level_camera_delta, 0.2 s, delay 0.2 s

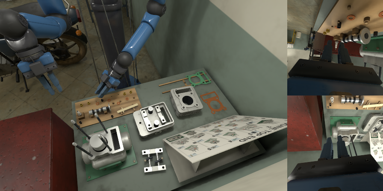R -321 438 310, 22 91 -36, 85 0 52, 17. L -230 644 428, -62 58 -52, 64 0 -77, 21. Base. Camera 714, 0 84 54, 100 -1 0

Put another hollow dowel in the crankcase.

R500500500 L502515500 B500500500
